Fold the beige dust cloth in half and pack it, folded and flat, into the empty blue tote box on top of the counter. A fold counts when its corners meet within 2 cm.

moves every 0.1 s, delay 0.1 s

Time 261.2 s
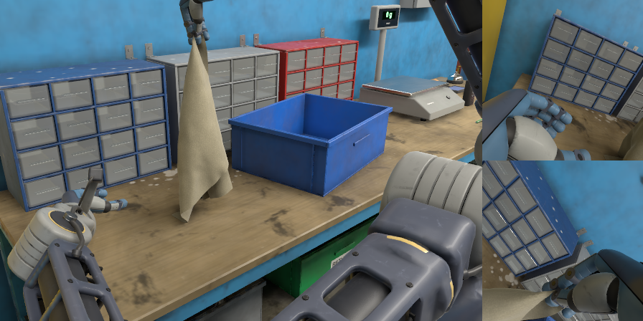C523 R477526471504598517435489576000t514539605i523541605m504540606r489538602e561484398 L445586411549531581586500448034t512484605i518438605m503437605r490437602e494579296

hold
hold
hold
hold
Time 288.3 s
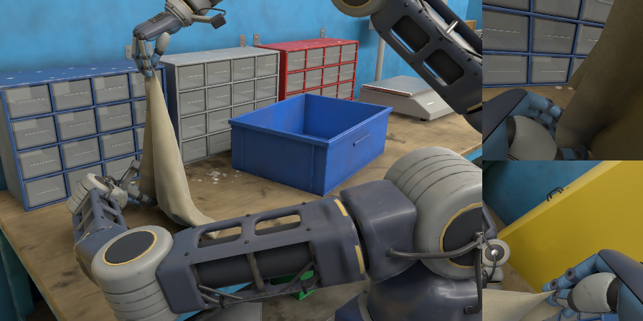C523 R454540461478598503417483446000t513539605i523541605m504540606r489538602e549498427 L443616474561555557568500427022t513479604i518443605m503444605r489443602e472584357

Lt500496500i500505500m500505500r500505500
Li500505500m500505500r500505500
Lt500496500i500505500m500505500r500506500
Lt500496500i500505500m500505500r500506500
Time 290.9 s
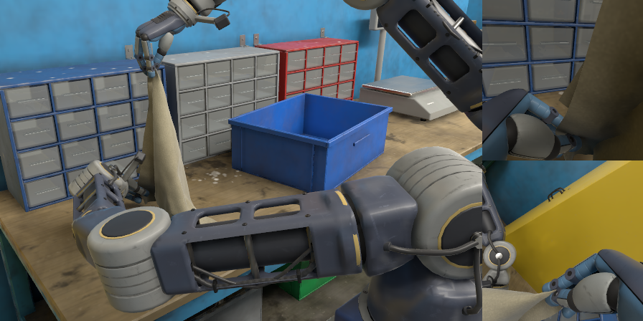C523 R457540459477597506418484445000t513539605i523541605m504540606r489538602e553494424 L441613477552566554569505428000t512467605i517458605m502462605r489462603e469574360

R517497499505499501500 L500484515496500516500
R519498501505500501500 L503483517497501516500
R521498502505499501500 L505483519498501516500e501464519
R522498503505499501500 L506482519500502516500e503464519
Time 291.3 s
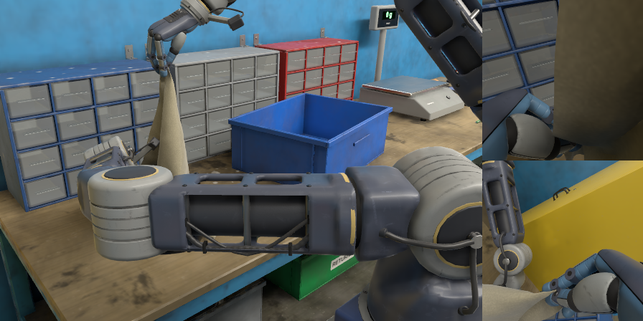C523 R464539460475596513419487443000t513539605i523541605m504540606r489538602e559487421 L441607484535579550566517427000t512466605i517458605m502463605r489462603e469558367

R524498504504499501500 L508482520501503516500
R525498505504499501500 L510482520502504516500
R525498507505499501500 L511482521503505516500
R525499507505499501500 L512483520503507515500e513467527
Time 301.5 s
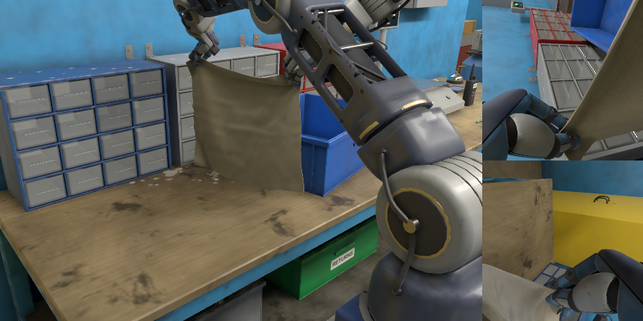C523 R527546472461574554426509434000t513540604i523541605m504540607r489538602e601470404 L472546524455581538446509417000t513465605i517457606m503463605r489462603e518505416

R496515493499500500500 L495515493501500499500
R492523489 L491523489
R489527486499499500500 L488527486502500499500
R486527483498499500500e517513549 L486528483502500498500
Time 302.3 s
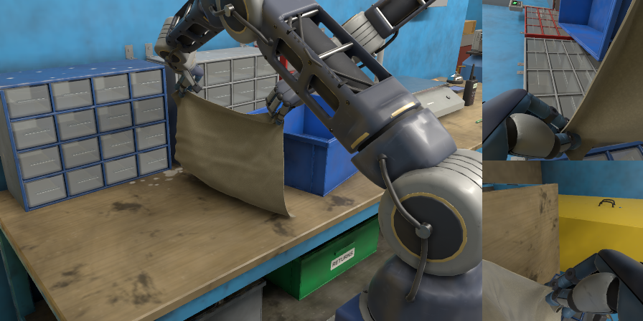C523 R516567461460576551427507433000t513540605i523541605m504540606r489538602e616481445 L461567512458581542446514417000t513465605i517457606m503463605r489462603e503508405

R483524480499500499500e483524539 L482524479501500498500e481510488
R482524479499500500500e477523533 L483524479502500498500e480512486
R482525479499499500500e474525530 L482524479502500498500
R482524479499499500500e472527528 L482525479
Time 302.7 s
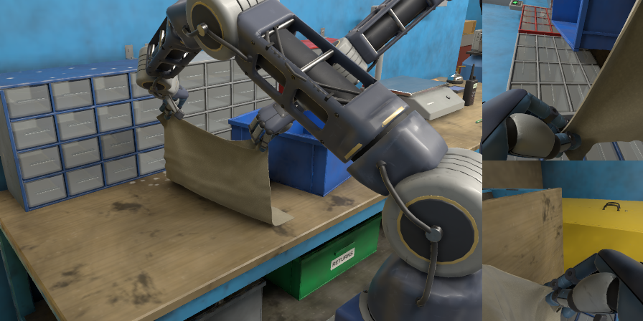C523 R508578452461577550427507432000t513540605i523541605m504540606r489538602e607492461 L453578504460581543446518418000t513465605i517457606m503463605r489462603e495513399

R483524480498500499500e470528525 L482524479502500499500
R483524480 L482524479502500498500
R482524479499499500500 L482524478502501498500
R482524479499499500500 L482524479502501498500
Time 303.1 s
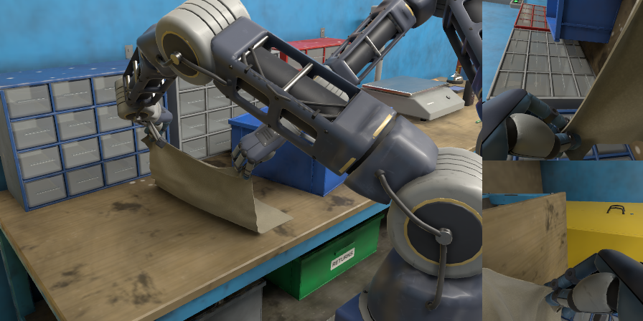C523 R500590443461579548428506431000t513540605i523541605m504540606r489538602e593505470 L444590495463581546446521418000t513465605i517457606m503463605r489462603e486520392

R482524479e467531513 L481525479
R483524480499500500500e468532510 L482524480501500499500
R483524480498499499500e468530505 L482524479502500498500
R482524480 L482524479502500498500
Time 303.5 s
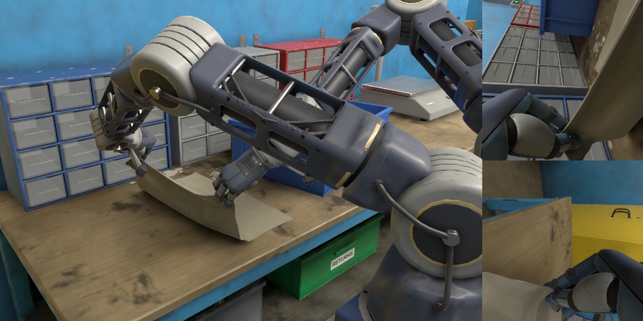C523 R491601434461580546428505431000t513540605i523541605m504540606r489538602e578518474 L436601486465581548447525419000t513465605i517457606m503463605r489462603e479530387

R482524479499499500500 L482524479502500498500
R482523479499500500500e470529498 L481523478502500498500
R481520478499500500500e471527495 L481520478
R481517478499499500500e472522491 L481516477501500499500
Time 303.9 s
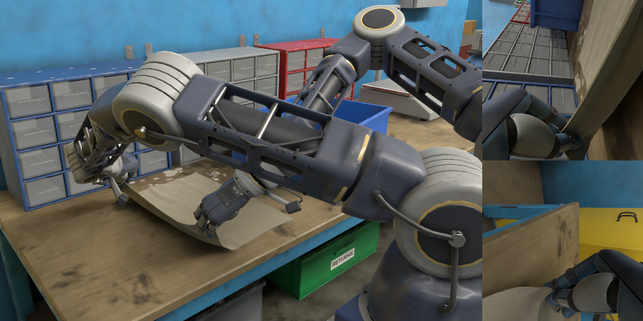C523 R483612425462581544429504430000t513540605i523541605m504540606r489538602e564530473 L427612476467580550448529420000t513465605i517457606m503463605r489462603e474540382

R484511481499499500500e478515491 L484511481502500499500
R489506487499500500500e485509493 L489507487
R495502493e492505496 L495502493
R499500497
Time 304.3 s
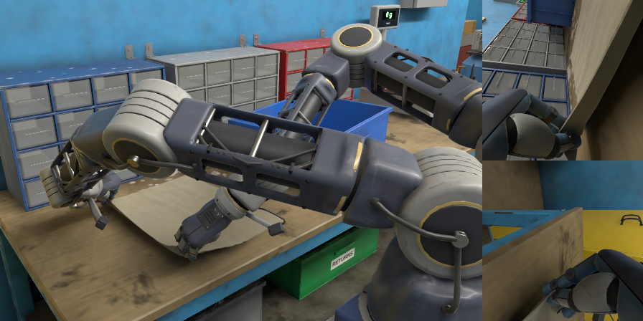C523 R476617418461582543429504430000t513540605i523541605m504540606r489538602e557535470 L421617469468580551448531420000t513465605i517457606m503463605r489462603e473545380

L500499499
hold
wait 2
R501499499
L501498501
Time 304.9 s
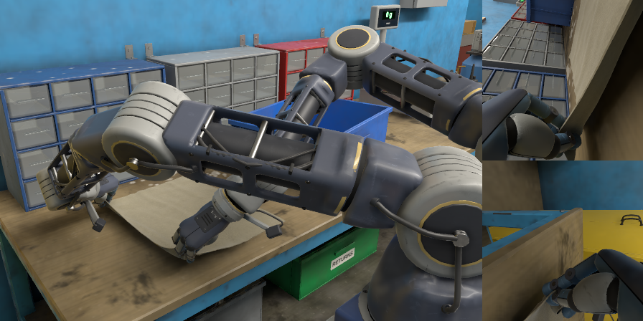C523 R476617417461582543429503430000t513540605i523541605m504540606r489538602e557535470 L420617469468580551448530420000t513465605i517457606m503463605r489462603e473545380

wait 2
R501499500
Li499514494
R500499499t501516493i494491496m500494496r500501500 L501498499t501483493i499511496m501502498r500499500
Rt500508496i495496498m499497497r500502500 L500498498t500490497i500506498m501498499r500497500
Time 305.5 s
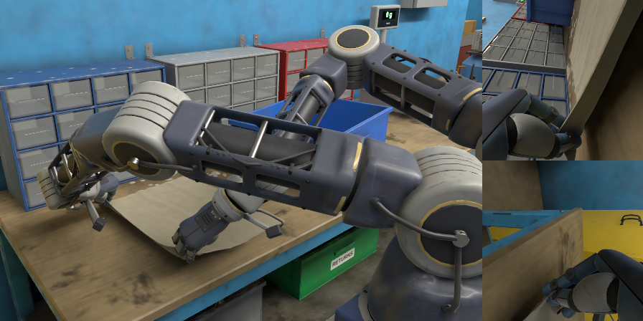C523 R476617417461582543429503430000t513539605i522541605m504540606r489539602e557535470 L420617469468580551448530420000t513465605i518457606m503463605r489461603e473545380

R499499498t500490500i496507500m499509499r499512500 L499498497t499506499i500493499m500489500r499488500
R498499497t500490500i498507500m500505500r500506500 L499499497t499506500i501495500r500491500
R497499495t501484500i499511499m500512499r500510500 L498498496t499512499i500488499m501488499r500488500
R496497494t501488500i498508499 L496497494t500506500i500493499m501493500r501497500
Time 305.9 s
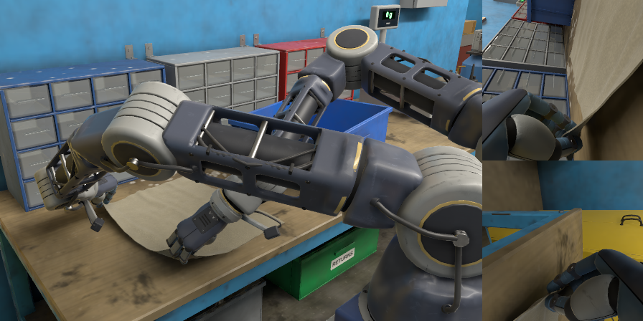C523 R474617416461582543429503430005t513530604i519549605m503548606r489547602e555535469 L419616468468580551448530420007t512471604i518451606m503452605r489451602e473545380

R494487493498503500500t500488500i499511500m500511499r500512500 L494487491500497498500t500511500i500489500m501488501r500489500
R492473492496508500500t500497500i499503500m500504500r500506500e497485491 L493473488499493496500t500502500i500497500m500495501r500496500
R493469498495511500500t500492501i500508501m500509501r501509500e501483493 L498466488498490495500t500510500i500491500m500490500r500492500
R496472506494512500500t500498500i500502500m500503500r500504500e506485498 L505469491497488493500t500502500i500499500m500498500r500498500
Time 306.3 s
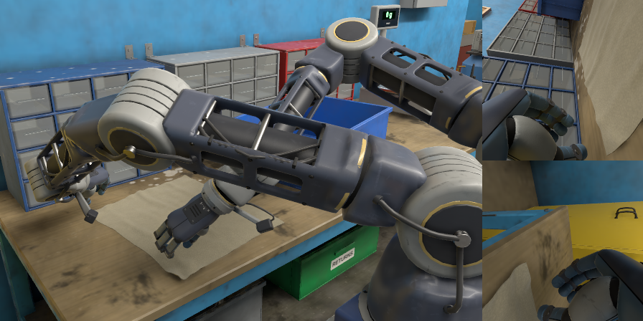C523 R471608414466584542422500437024t513521604i517558605m503558605r489557602e554529465 L417607463468582547457532415024t512479604i518442605m504442605r489443603e474536376

R500476514493514501500t500493500i500507500m500507500r500508500e511489503 L509475493497487492500t500508500i500493500m500493500r500492500
R503481521493515501500t500499500i500501500m500501500r500502500e514492507 L511481495498488493500t500502500i500498500m500498500r500496500
R505484525493514500500t500494500i500506500m500505500r500506500e516493509 L511486497498490495500t500506500i500495500m500495500r500494500
R506484528493514500500t500498500i500502500m500502500r500502500e518494510 L510489497498492496500t500502500i500498500m500498500r500498500
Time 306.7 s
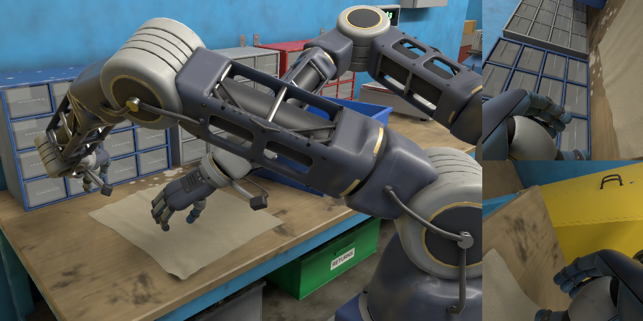C523 R472599422474588539411494456034t513516604i517563605m503563605r489563602e560525468 L421599461469587538477532408035t512484604i518437605m504437605r489436603e478523373

R508486530494514500500t500495500i500505500m500505500r500505500e520494510 L514489495498491495500t500505500i500495500m500495500r500495500
R508488529495513500500t500498500i500502500m500502500r500502500e520494510 L520487492498487493500t500502500i500498500m500498500r500498500
R507491525495511500500t500496500i500503500m500503500r500503500 L520489492497485492500t500505500i500496500m500496500r500495500
R506494519496509501500t500498500 L516493492497485492500t500502500i500498500m500498500r500498500
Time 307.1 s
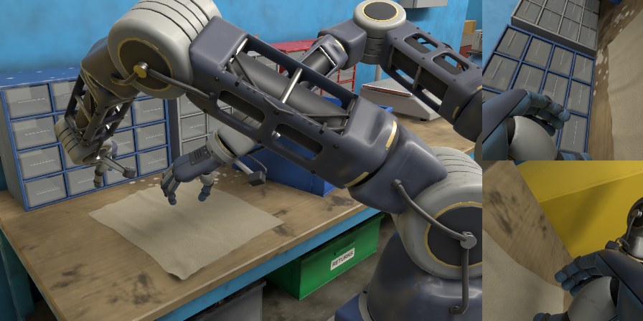C523 R475594435482592536404491475042t512512604i517567605m503567605r489568602e569522472 L428594458471591529498530405043t512488604i518433605m504433605r489432603e482513369

R505497515496508501500t500497500i500503500m500503500r500503500 L513495493497486492500t500505500i500496500m500496500r500496499
R505498514496509500500i500502500r500502500 L512496493497486492500t501502500i500498500m500498500r500498499
R506498517496510500500t500497500i500502500m500502500r500502500e508503506 L513497493497486492500t501504500i500496500m500496500r500496500
R507498521495511500500i500502500m500502500r500502500e511504508 L512498491497486493500t500502500i500498500m500498500r500498500
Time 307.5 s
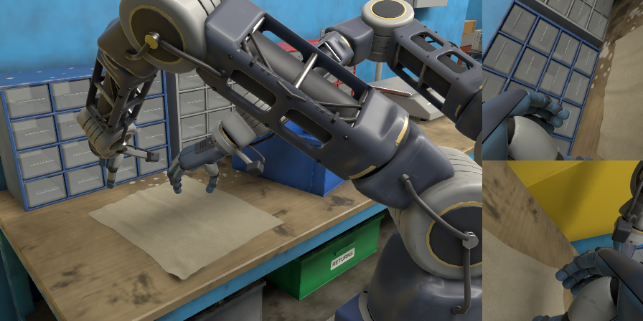C523 R477594442486594532401489489048t512509604i518570605m503570605r489570602e573522474 L433593455478596519522524406050t513492604i518429605m504429605r489428602e486506368

R508499525494513500500t500497500i500503500m500503500r500503500e514503508 L512499492498488494500t500504500i500497500m500496500r500497500
R510498530493514501500e516503508 L511499492498490494500t500502500m500498500
R511498532493515501500t500497500i500503500m500503500r500503500e517504509 L510499493498490494500t500503500i500497500m500497500r500497500
R511499533493516500500 L510499494498490495500
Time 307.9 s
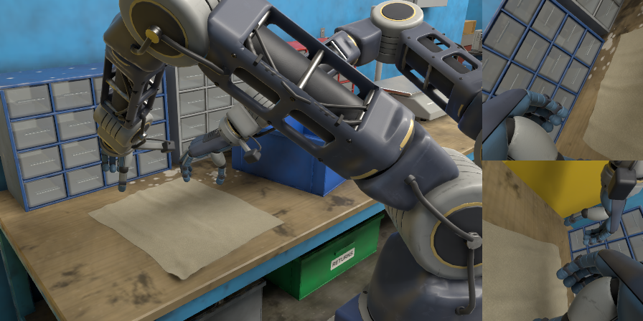C523 R481593455492597524401488512054t512506604i518573605m503573605r489573602e580524478 L438593451484598513540518410057t513495604i518426605m503426605r489425602e487505363

R510500532493516500500t500497500i500503500m500503500r500503500 L509500493498491495500t500503500i500497500m500497500r500497500
R511499533493515500500e515502506 L510498494498491495500m500498500
R512498533492515500500t500497500i500503500m500503500r500503500e515505507 L510499493498490495500t500503500i500498500m500498500r500498500
R511498532492516501500e514505506 L510500493498490495500i500498500m500498500r500498500
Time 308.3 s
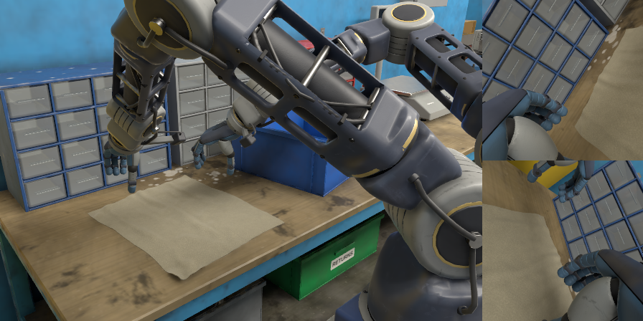C523 R486593470496599514407492536060t512503605i518576605m503576605r489576602e587525481 L442593448491599508555512417062t513498604i518423605m503423605r489423602e489503363

R511499532493516501500t500497500i500503500m500503500r500503500e512504505 L509499493498490494500t500502500i500498500m500498500r500498500
R511499533493515500500t500497500e511503504 L509499493498490494500t500502500i500498500m500498500r500498500
R511499532493515500500t500497500i500503500m500503500r500503500e510504504 L509499493498491495500t500502500i499498500m500498500r500498500
R511499530494515500500t500497500e509505504 L509499493498491495500t500502500m500498500
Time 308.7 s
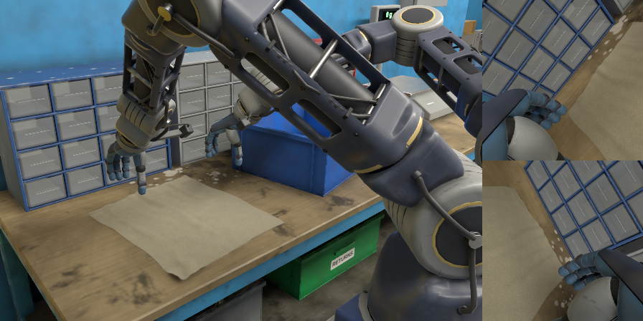C523 R491594484498600503419497558066t512500605i518579605m503579605r489579602e592526483 L446593445498600504567504426067t512501604i518421605m503421605r489420602e492500363

R508499523495511500500 L508499495499493496500i500499500
R505499515496507500500 L505499497499496498500
R503499508498504500500 L502499498499498499500
R502499502
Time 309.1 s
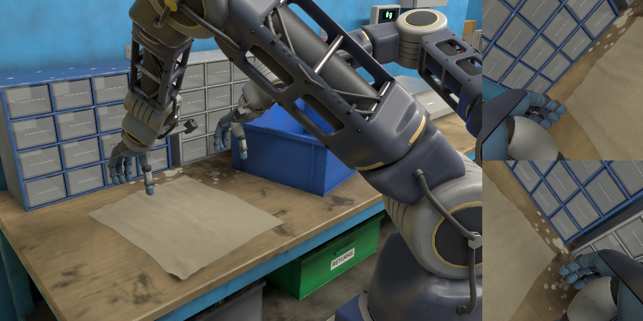C523 R493594492498600497427501568070t512498605i518580605m503580605r489581602e594527484 L448593444502600502573500431070t512502604i518420605m503419605r489420602e493498364

L501499499
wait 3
R500499499
R499499499 L500499498
hold
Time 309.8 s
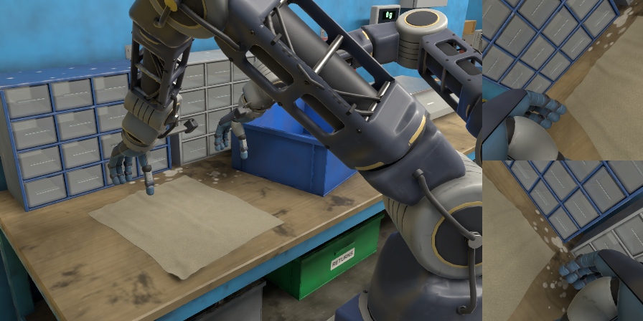C523 R493594492498600497427500568070t512498605i518580605m503580605r489581602e594527484 L448593444502600502573500431070t512502604i518420605m503419605r489420602e493498364

hold
R499509496501501501500t500501500i500499500 L500508499501500500500t500499500i500501500m500501500
R497521493 L499520499501501500500
R496533491501502501500e489521505 L499533499501502501500
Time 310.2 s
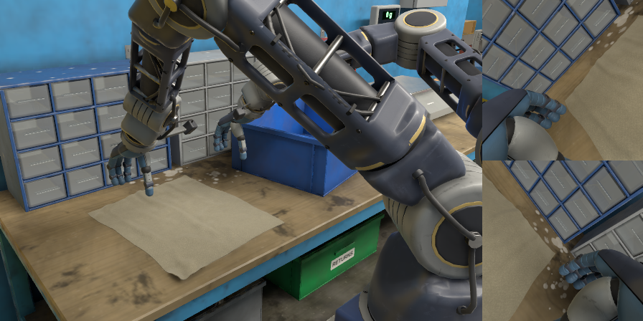C523 R492597491497600498427499569069t512498605i518580605m503580605r489581602e592529484 L447596443502600503573500431069t512502604i518420605m503420605r489420602e491500365

R496540490e487528506 L499541499
R497540492 L499541499
R499535497 L499535499
R500524499 L500524499
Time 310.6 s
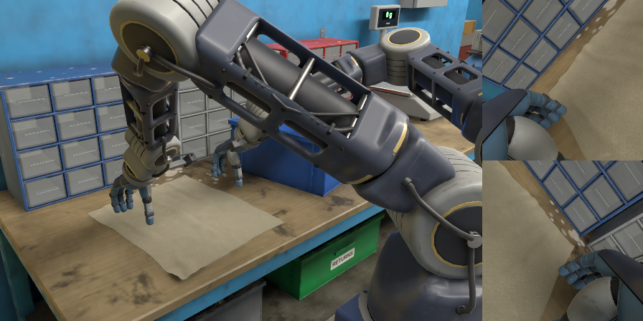C523 R490614488497600499429499570068t512499605i518579605m503580605r489581602e587540486 L447614443502600503572501430068t513501604i518421605m503420605r489419602e481514364

R501514499 L501514499
R501506499 L501506499
hold
hold
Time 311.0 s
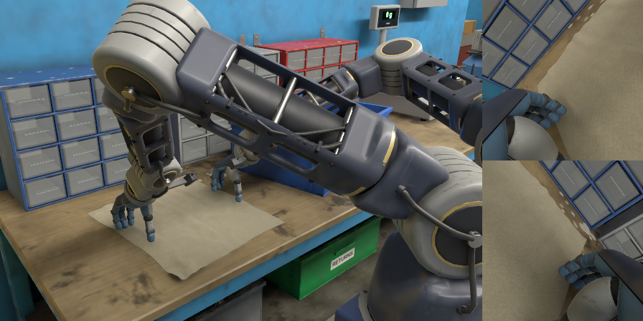C523 R490620488497600499429498570068t512499605i518579605m503580605r489581602e586542486 L446619443501600503572501430068t513501604i518421605m503420605r489419602e479518363

L501499499500501500500
hold
hold
L501499500
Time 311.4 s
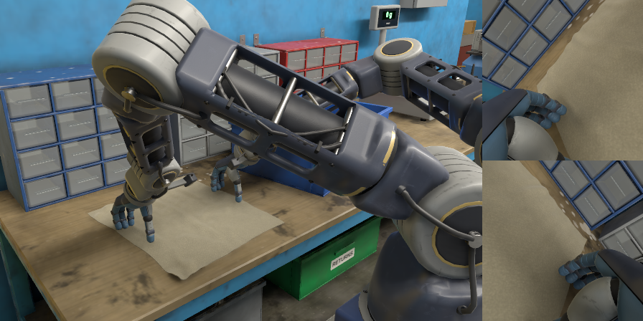C523 R490620488497600499429499570068t512499605i518579605m503580605r489581602e586542486 L446619443502600503571501430068t513501604i518421605m503420605r489419602e479518363

hold
R501501499 L501501500
R501505499 L501504499
R500507499 L501504499
R500506499
R501504499 L501500500
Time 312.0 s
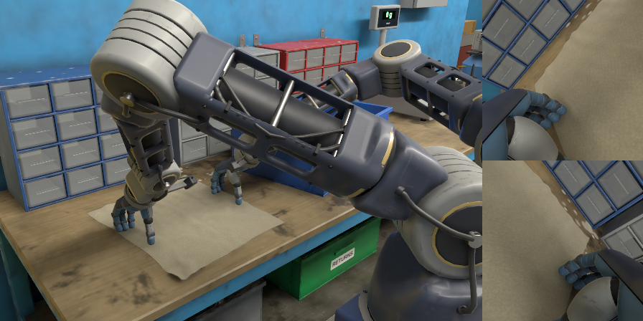C523 R490622488497600499429498570068t512499604i518579605m503580605r489581602e586544487 L447621443502600503571501430068t513501604i518421605m503420605r489419602e478520363

R501505499t501501500 L501501500
Rm501500501 L501501499
L500501499
R502504499t501505501i500498500m501498501r500493500 L500502500t500497500i500502500m500501500r500503500
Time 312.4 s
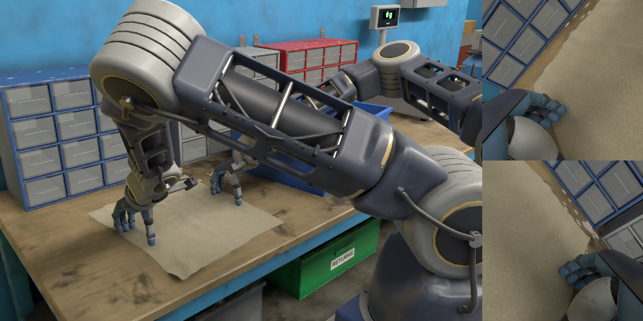C523 R490622488497600499429498570069t512498604i518579605m503579605r489581602e585544486 L447622443502600503571501430068t513501604i518421605m503420605r489419602e477521363

Rt501513501i500494500m501496500 L501504500t500490501i500505501m500503500r500507500
R502503499t501520500i500490500m500494500 L502505499t500496500i500502500m500501500
Rt501521500i500491500m500493500r500497500 Lt501488500i500505500m500504500r500505500
Rt501522499i500491500m500492500r500496500 L501504499t501481500i500508500m500506500
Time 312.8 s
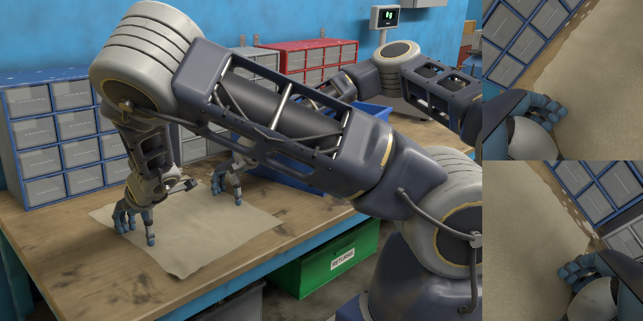C523 R490622487497600498428499570056t512505605i518571605m503575605r489574602e585544486 L446622443501600503571502430064t512500604i518424606m503421605r489426602e477521364

Rt501515499i500494500m500492500r500493500 L501503499t501477499i500511500m500508500r500502500
Rt501510499i500495500m500493500r500491500 Lt501478498i500511499m500509500r500504500
R501503500t500505499i500496499m500493500r500490500 Lt501483498i500509499m500509500r500507500
Rt500502499i500498499m500496500r500494500 L501502498i500508499m500509500r500510500
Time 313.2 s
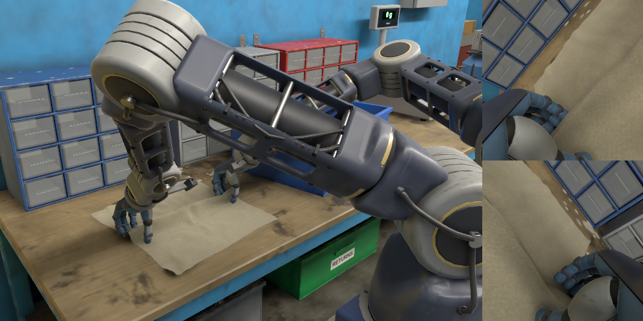C523 R490622488497600498428499570034t513519604i518564605m503567605r489566602e585544486 L446622444502600503571501429034t513480604i518435605m503430604r489429602e477521364

Rt500497500i500502500m500499500r500501500 Lt500498500m500508501r500510500
Rt500494501m500501501r500504500 Lt500502501i500502500m500505501r500506500
Rt500493501i500504501m500502501r500505500 L501501499500500500500t500507501i500497500m500500501r501500500
R502503499500501500500t500495501i500500501m500499501r501500500 Lt499509501i500496501r500497500
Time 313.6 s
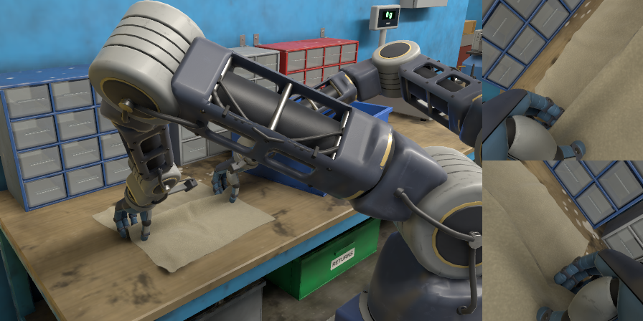C523 R490622488496600499428498570033t513518604i518564605m503565605r489565602e585544486 L446622444501600504571502430023t513476603i518441605m503438605r489440602e477521363

Rt500495501i500499500r500499500 L502502498t499509501i500496501r500496500
R502504498500500500500t500501500i500498499r500494500 L502503498500500500500t499505501i500500501m500501501r500501500
R502504498500500501500t501510499i500493499m500497500r500494500 Lt500504501i500502500r500501500
Rt501517496i500490498m500495499 L501503499500500500500t500499500i500503499m500500501r500506500
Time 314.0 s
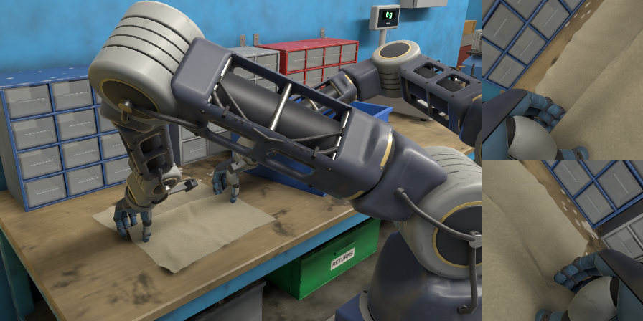C523 R490622488496600499429498570034t513518604i518563605m503564605r489562602e586544487 L446622444501600504571502430030t513481604i518438606m503438605r489437602e477521363

R501504499501500500500t502519496i500490499m500495499 L502503499501500501500t501490498i500507498m500502499r500506500
Rt501514496i500492498m500494499r500497500 L502503498t501482496i500510498m500504499
Rt501508498i500494499m500494500r500496500 Lt502481495i499509498m500505499
R502503499500500501500t500505499i500495499m500495500r500496500 Li499507498m500505499r500502500
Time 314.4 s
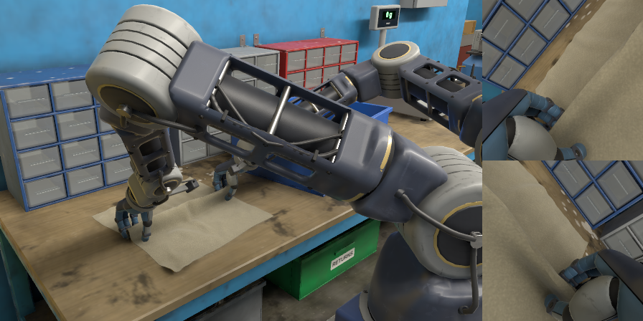C523 R490623488495600500429496570006t514536600i518552603m503558603r490558602e585544487 L447622444500600505571503429014t513470602i518446604m503441604r490443602e477522362

Rt500504499i500496499m500496500r500496500 L501502498501499500500t501493498i500505499m500505500r500503500
Rt500504499i500496499m500497500r500496500 L501502498501499501500t500496499i500504499m500504500r500504500
R502503498500500500500t500505498i500495499m500497500 L501503499
R502504498t500505499r500498500 Lt500495498i500505499m500503500r500503500
